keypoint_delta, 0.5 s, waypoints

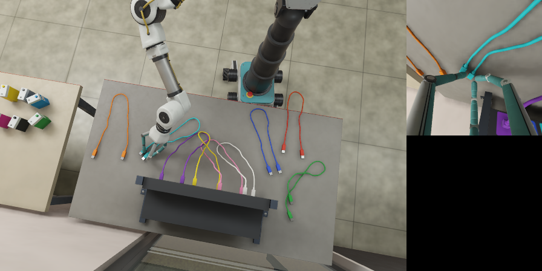R -246 1192 150, -41 80 -44, 71 -2 -70, 18, tips 0 -29 200, 8 4 200, -8 4 200. Base. Camera 1218, 0 98 20, 100 0 0

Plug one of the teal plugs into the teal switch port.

R520489524499504509506505502t500498500i499500500m501500500 B500500500
